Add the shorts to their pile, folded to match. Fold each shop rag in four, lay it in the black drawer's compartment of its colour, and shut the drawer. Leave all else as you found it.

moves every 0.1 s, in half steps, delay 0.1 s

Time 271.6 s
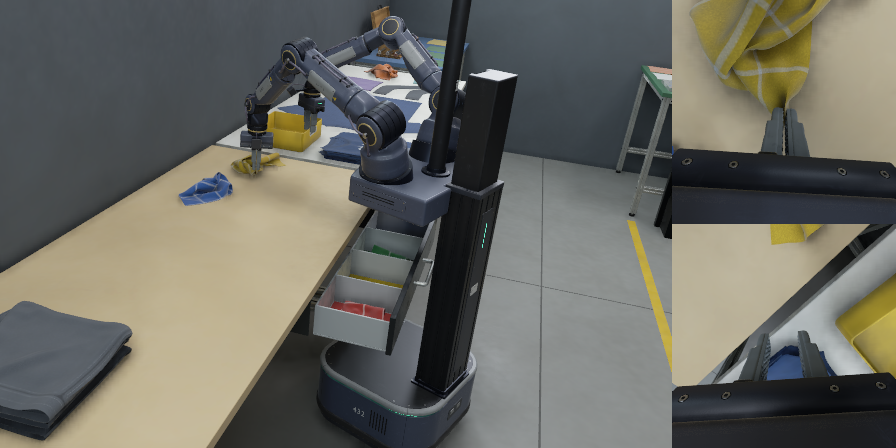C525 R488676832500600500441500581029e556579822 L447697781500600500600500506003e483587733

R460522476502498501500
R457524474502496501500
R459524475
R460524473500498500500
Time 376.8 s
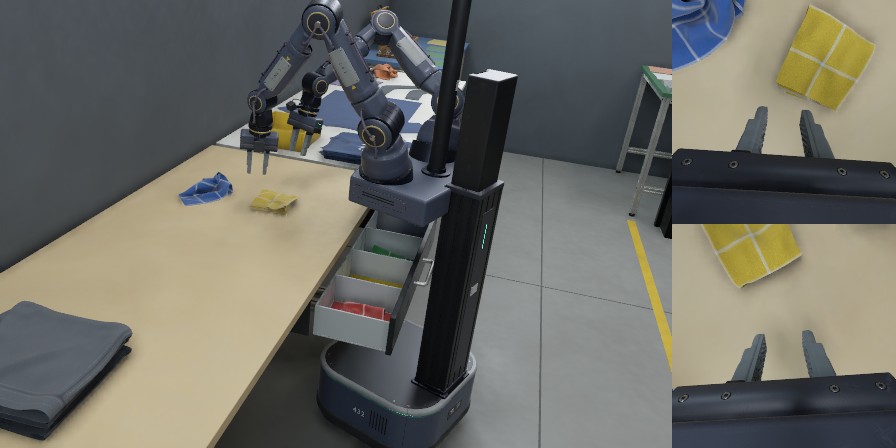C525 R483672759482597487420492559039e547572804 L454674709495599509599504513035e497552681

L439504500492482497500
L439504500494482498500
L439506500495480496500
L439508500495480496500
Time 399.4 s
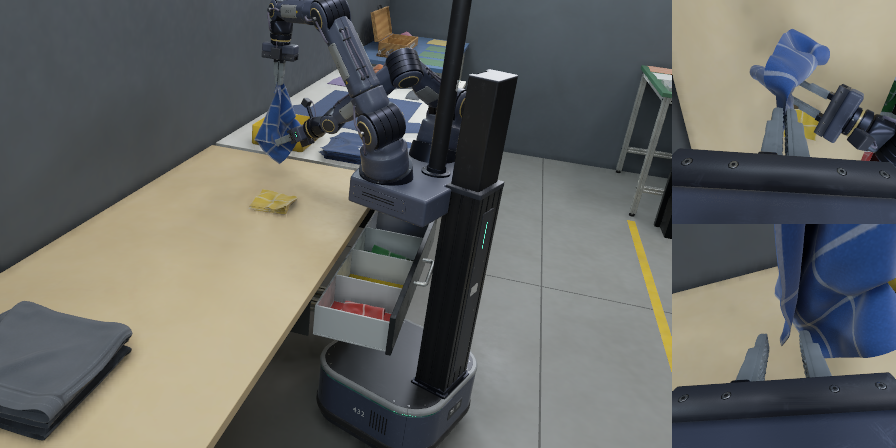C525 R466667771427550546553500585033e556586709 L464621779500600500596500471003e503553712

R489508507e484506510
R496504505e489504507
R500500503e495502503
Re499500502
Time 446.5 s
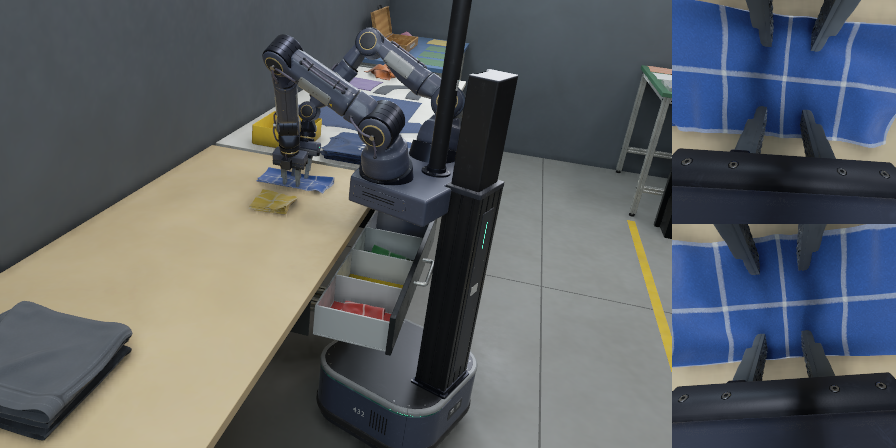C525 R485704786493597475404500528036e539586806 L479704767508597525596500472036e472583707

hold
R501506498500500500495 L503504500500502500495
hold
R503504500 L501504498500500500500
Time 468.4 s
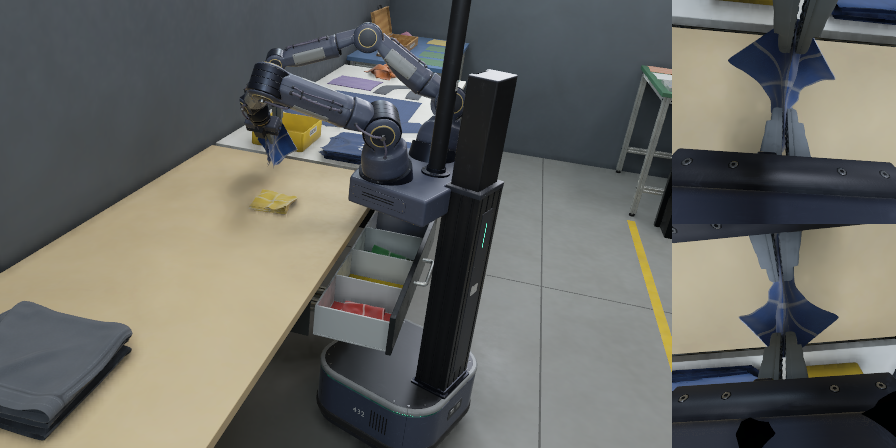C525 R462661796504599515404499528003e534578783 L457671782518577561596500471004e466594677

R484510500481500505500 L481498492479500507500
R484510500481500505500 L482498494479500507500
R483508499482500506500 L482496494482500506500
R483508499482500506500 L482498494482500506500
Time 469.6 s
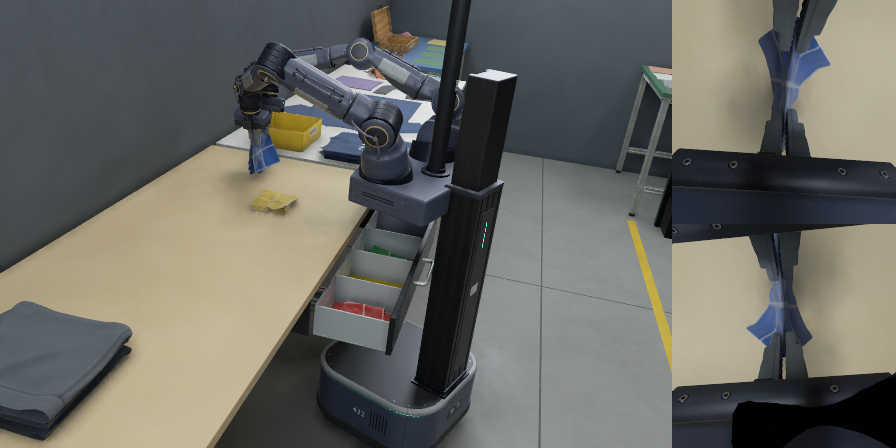C525 R451670796494598479404500528003e531593797 L446674779509595529596500471004e468587695

R500500500499500502500
hold
hold
hold
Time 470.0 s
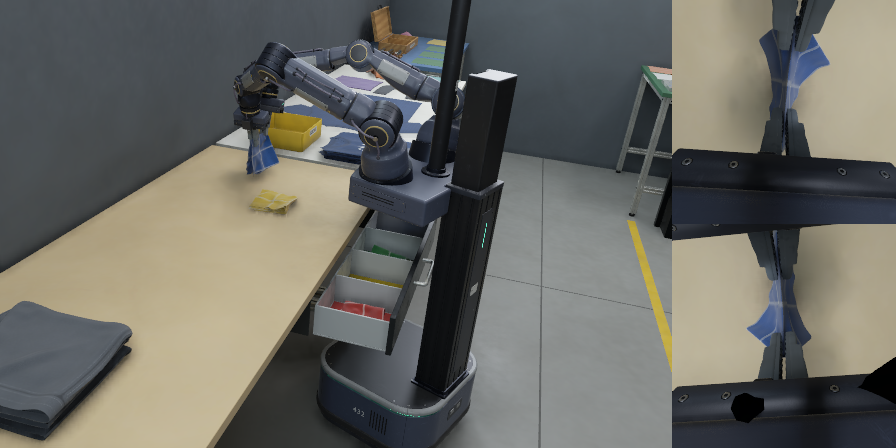C525 R451671796493597478404500528003e531595797 L445675779508596528596500471004e468587696

hold
hold
hold
hold
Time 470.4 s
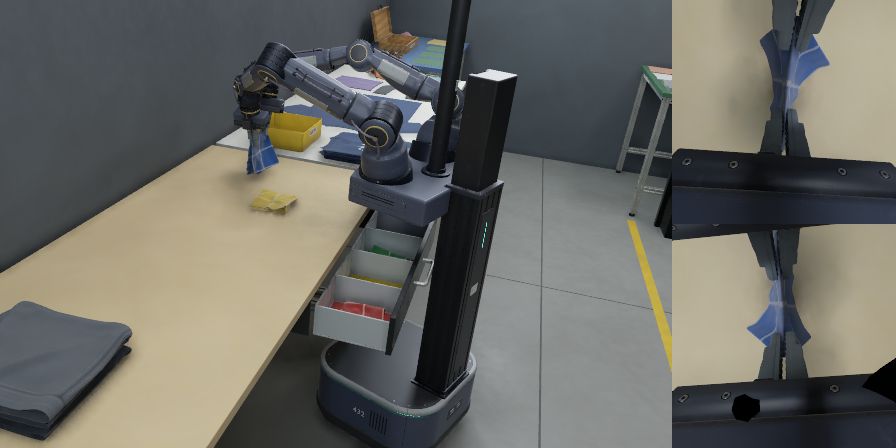C525 R451671796493597478404500528003e531595797 L445675779509596528596500471004e468587696

hold
hold
hold
hold
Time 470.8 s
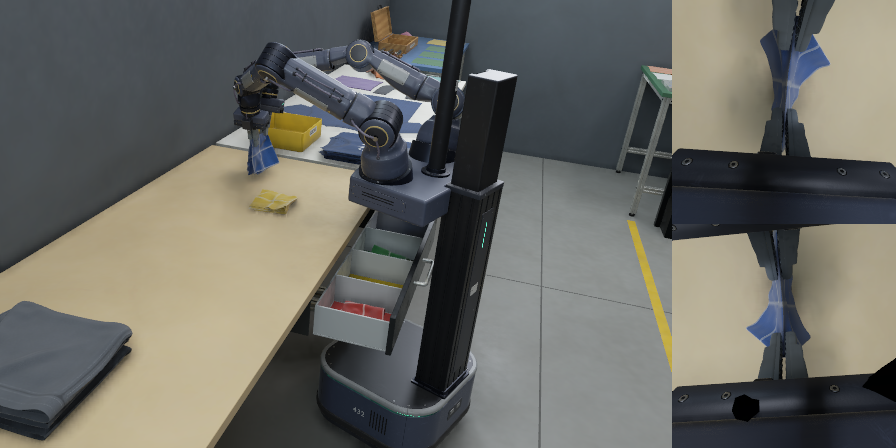C525 R451671796493597478404500528003e531595797 L445675779509596528596500471004e468587696

R507506498502500501500 L506504499500500503500
R512512497502500504500 L510512497501500506500
R515518497502500507500 L514518496501500508500
R518520496503500510500 L517520495503500510500
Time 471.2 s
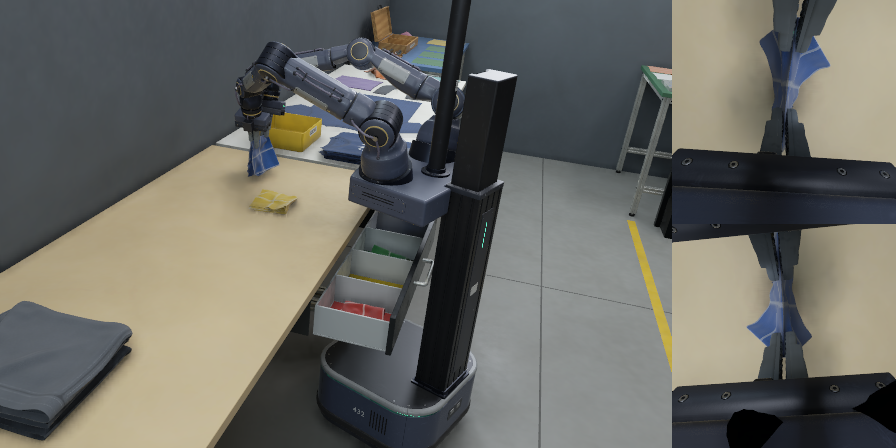C525 R452672796492597479404498528003e531594798 L446677778506596528596502471004e469586696

R523522493503500510500 L522520495503500510500
R526516493503500510500 L525516494503500510500
R529514492503500510500 L529514492503500510500
R532510492503500512500 L530512491503500510500
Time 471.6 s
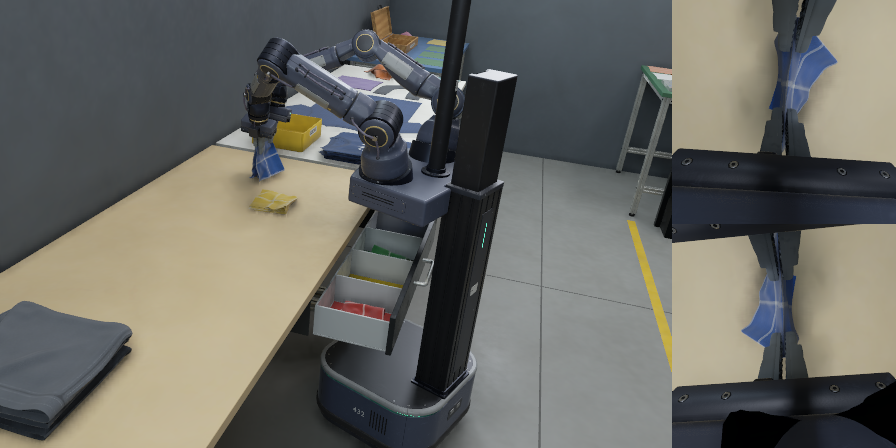C525 R456677794485597481404491528003e535587800 L450681777500595530595509472004e470584696

R532510492503500510500 L530510491503500510500
R532510492503500510500 L532510492504500511500
R532510492503500510500 L532510492504500511500
R533510490503500510500 L532510492503502510500
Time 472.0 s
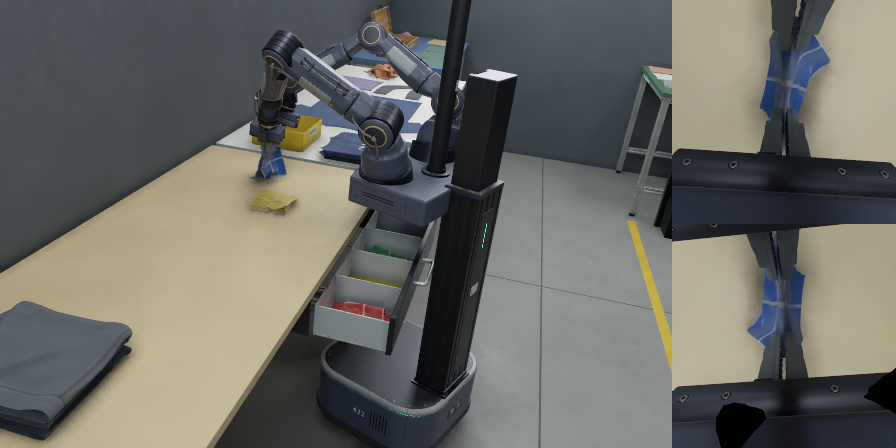C525 R463680793477596483405482527003e541579802 L457684775492594533594518472004e474577698

R533508490504500508500 L530506491501500508500e514480514
R533506490502500507500 L533506490502500507500e515482517
R534504489501500506500 L533504490e519478520
R536504490501500506500 L533504490501500506500e523476526
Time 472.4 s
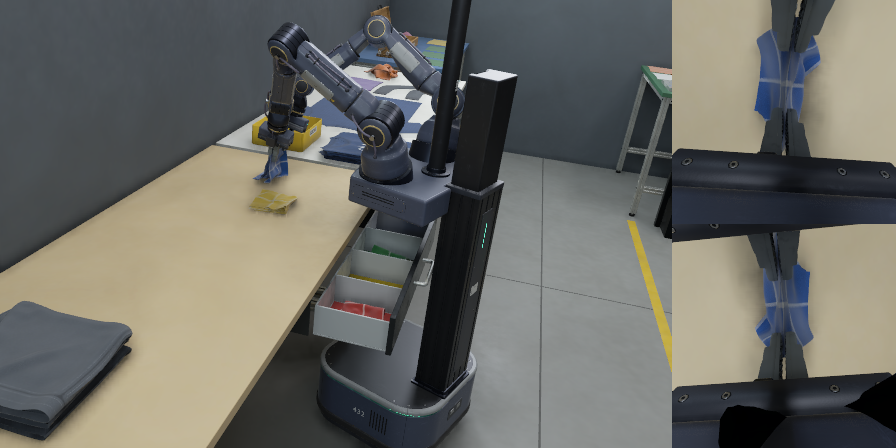C525 R468681791473595484406478527003e544575802 L462685774488593534593522472004e476574700

R535504492502500504500 L533504490501500506500e526476528
R535504492502500504500 L533504490501500506500
R534504489502500504500 L533504490501500506500
R534504489501500506500 L533504490501500506500
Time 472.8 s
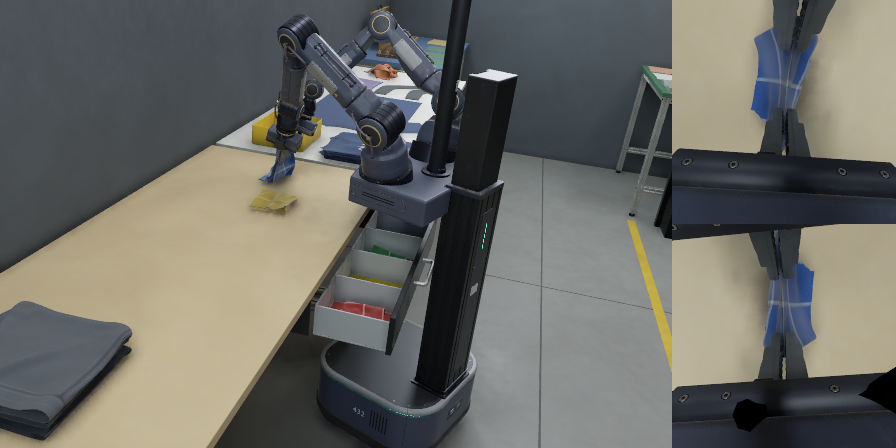C525 R475683789470594485407474527003e547571802 L468686772485593535593525472004e482568706

R535504492501500506500 L534504489501500506500e535478540
R535504492502500504500 L536504490e510494513
R533504490502500504500 L534504489502500504500e486508489
R534504489502500504500 L533506488502500504500
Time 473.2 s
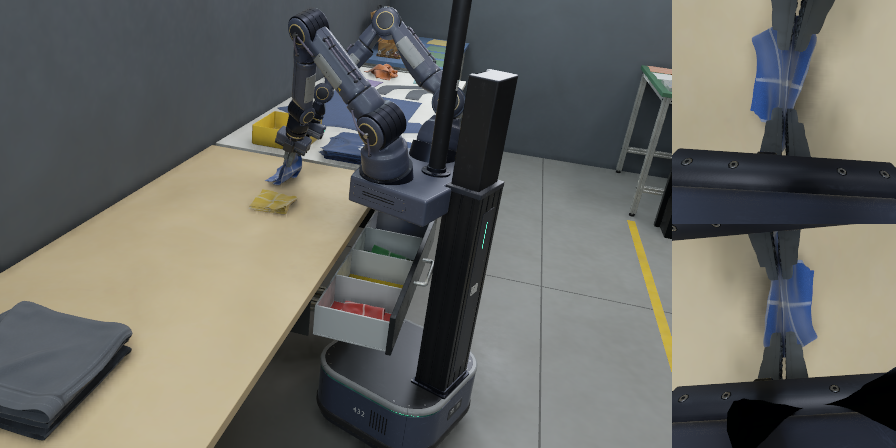C525 R483684787466593486408471527003e550567802 L476687770482592535592529472004e487565712

R534504489501500506500 L533504490503500505500
R533504490502500504500 L532504492502500507500
R533504490502500504500 L530504491
R530502491502500504500 L527502491502500504500
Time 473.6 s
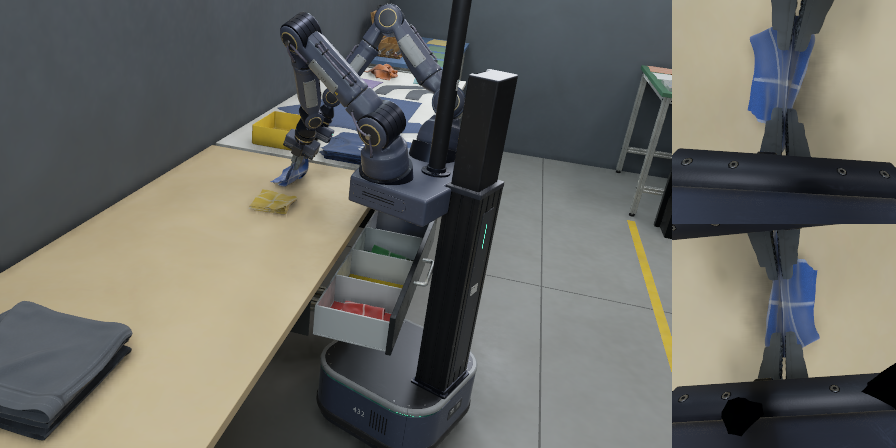C525 R489685785464592487409468526003e552565801 L482688768479591537591532472004e483567708

R523502493 L523500493
R518502494500500503500 L518500496500500503500
R510500497 L510500497
hold
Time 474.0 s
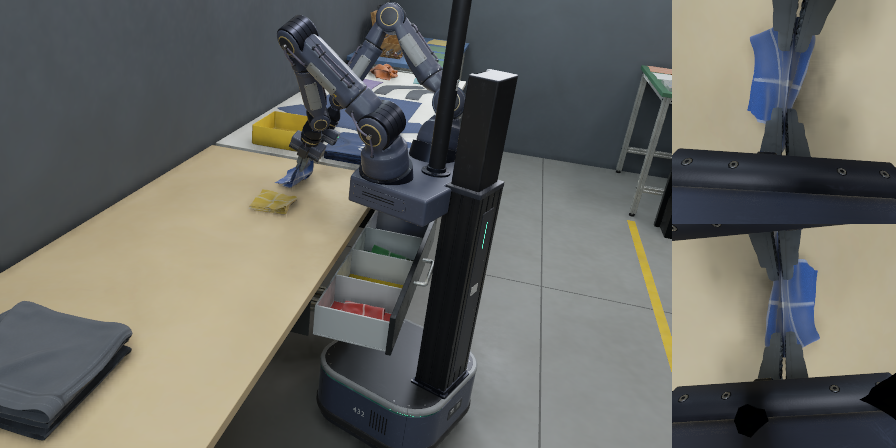C525 R493685784462591487410466526003e553564800 L486689767477590537590534473004e481569708

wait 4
L501500498
hold
L501500498
hold
hold
R510502497502500501500 L508502496500498503500
R515506497 L514506496
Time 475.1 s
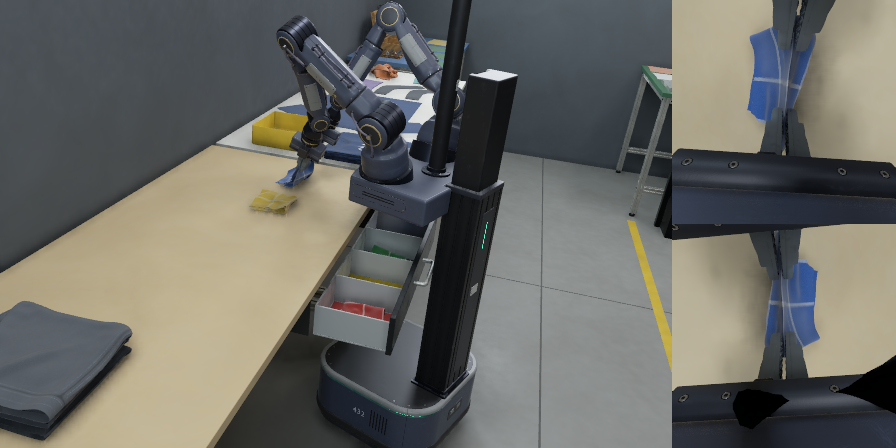C525 R493685784462591487410466526003e553563800 L486689767477590537590534472004e481570708

R521510493500500503500 L521510493500500503500
R523512493502500504500 L523512493502500504500
R529514492502500504500 L527514491
R530514491502500504500 L529514490502500504500
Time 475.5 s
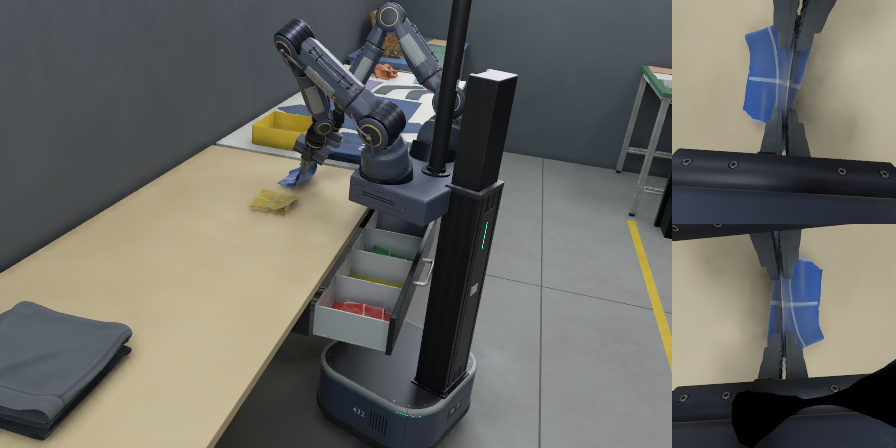C525 R496687783460591488410464526003e552563799 L489691766475589537589536473004e479573709

R530514491 L529514490502500504500
R529514492502500504500 L527514491502500504500
R529516492502502504500 L529514492502500504500
R529516492502500504500 L530516491502500504500
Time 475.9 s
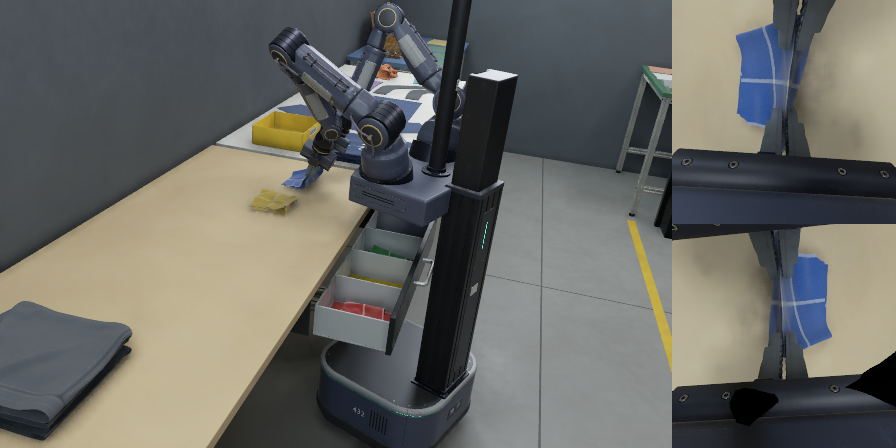C525 R502691781458590489411462526003e551564797 L495694764473588539589538474004e476579711

R529516492502500504500e490512503 L530516491502500504500
R527514491501500506500e492512504 L527514491
R529514492e488512499 L527514491502500504500
R530514491502500504500e485512496 L529514490501498506500
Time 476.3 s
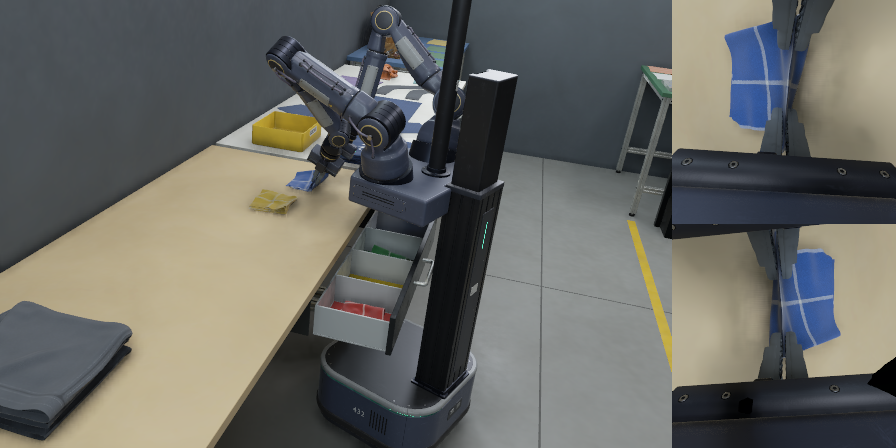C525 R507694779455589490413459526003e549566796 L500698762471587540588540474004e473586716

R530514491e484514498 L529514490
R529514492e484514498 L527514491500500503500
R527512491500500503500e485514496 L527512491
R526512493 L526512493500500503500
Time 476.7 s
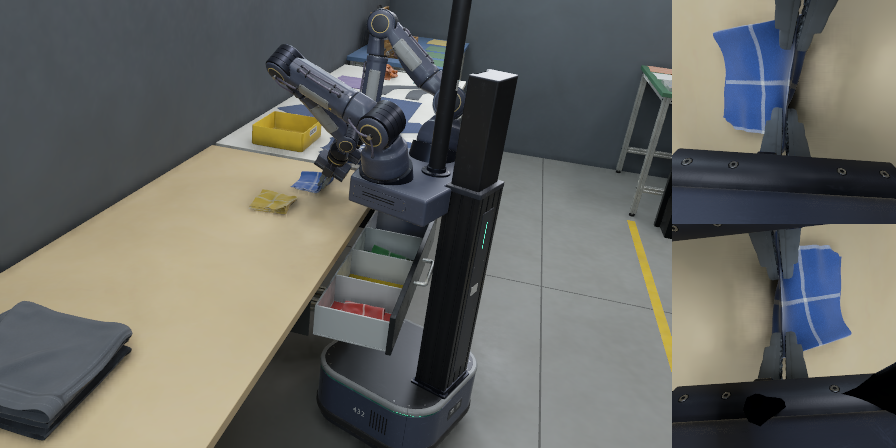C525 R513697778453588490413457525003e546568795 L506701761469586540587543475004e473593722

R521508493 L521510493
R515506497 L517508495
hold
L505504497
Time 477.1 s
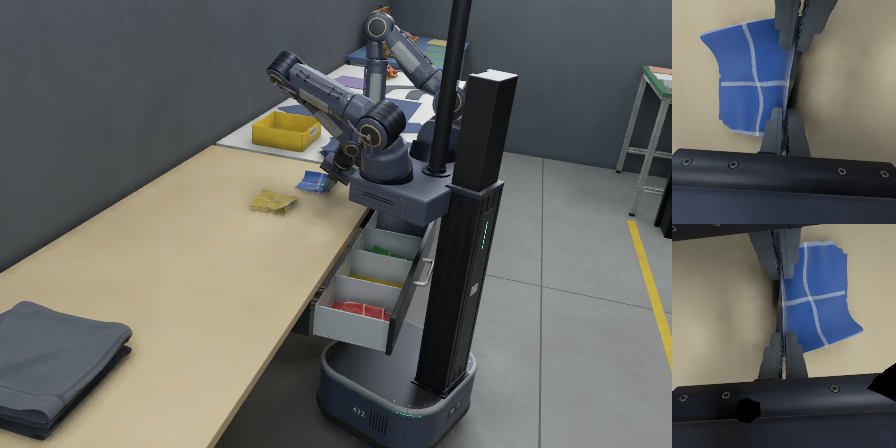C525 R517699776452587490414456525003e543571795 L510702759467585540586545475004e473598727

hold
hold
R501498498502500501500 L501498498500500500500
hold
L500500500
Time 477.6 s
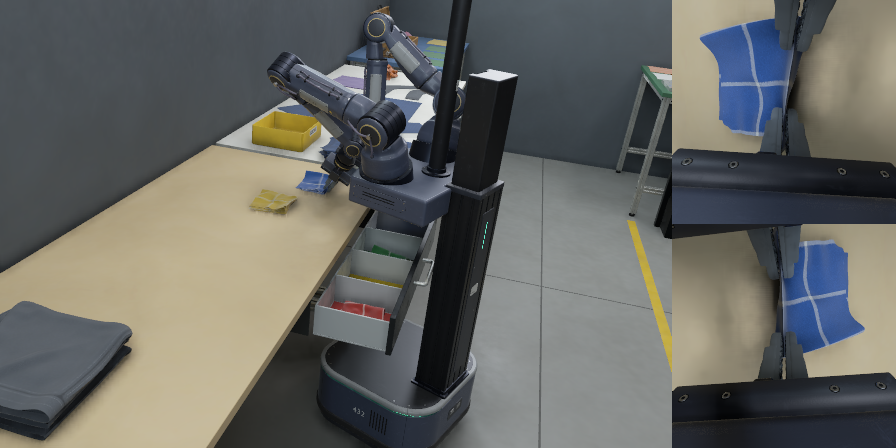C525 R517699776452587490414456525003e543571795 L510702759467585541586545475004e474599727

hold
hold
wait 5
R503500500500500500512 L501500498500500500512
hold
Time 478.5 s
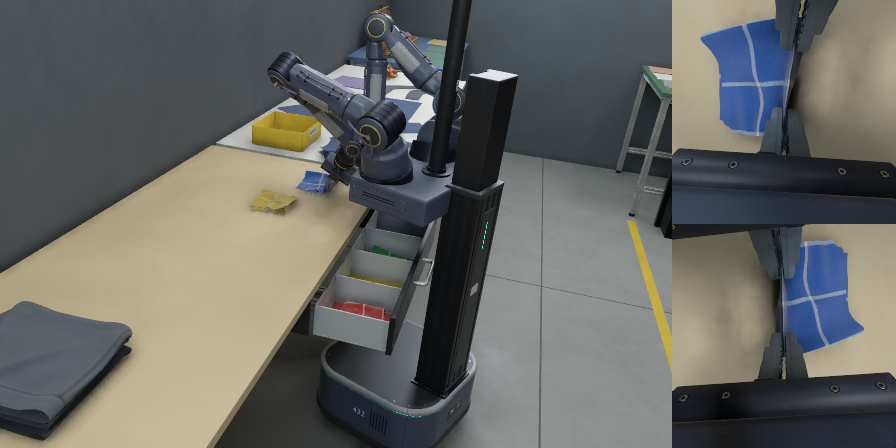C525 R518699776452587491414456525003e543571794 L510702759467585541586545475004e474598727

hold
hold
hold
hold
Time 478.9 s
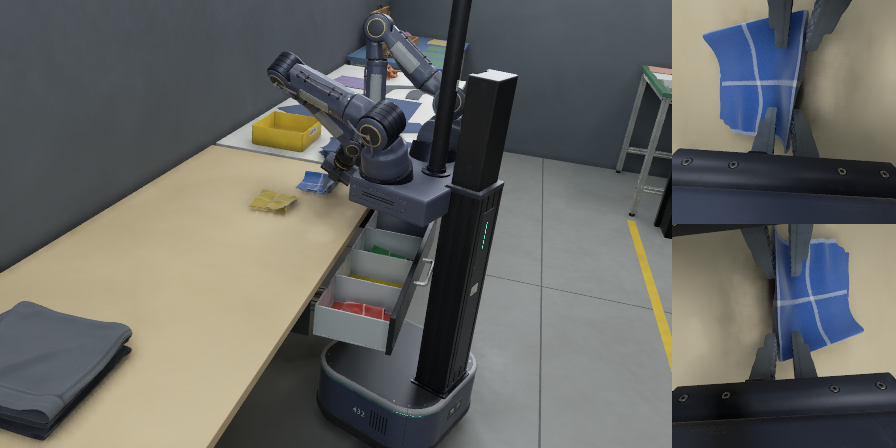C525 R518700776452587491414456525015e543571794 L510702759467585541586545475015e474598727

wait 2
R503492500 L508492496500500497500
R507484501500500500503 L512482491500500497504
R512476501 L514468486
R514472501500500500504 L512460484498500499507
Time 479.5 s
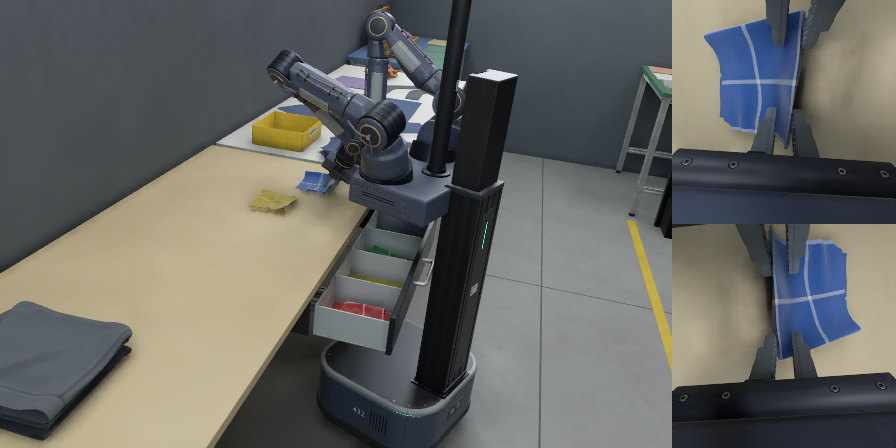C525 R519697776452587491414456525015e545569794 L512699758468586540586544475016e474595726

R513468503 L505456484495500496500
R513468503500500500505 L497460485493498492504
R510472503500502497500 L488464486489496489500
R506476505499504494503 L484468488487494484504
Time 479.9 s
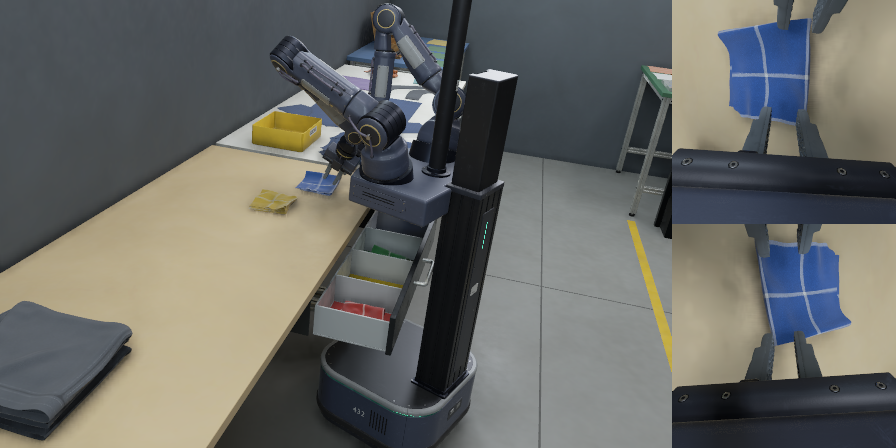C525 R521691777452587491414456525021e550564795 L512692755471588537588540474027e476586721

R502478507499504492500 L483468489487494484500
R499482507499504489503 L481470488487496484504
R497484508499504489500 L481470488487496484500
R497484508499506489500 L480470487488496486500
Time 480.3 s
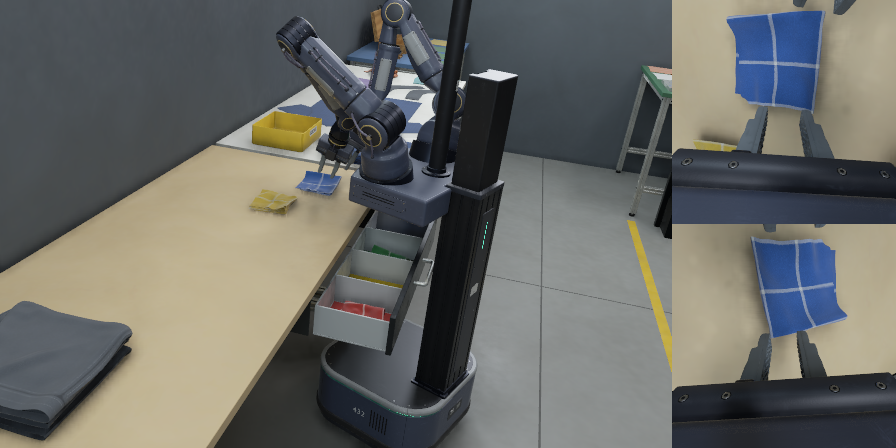C525 R521688779458590491412462528027e556558794 L507685753480594527593527474035e481571708

R498484509499506489500 L478476480493496487500
R498484509497506488505 L471484472496496489500
R497484508497504488500 L464490464499498492500
R497484508499504489503 L463492463499498494503
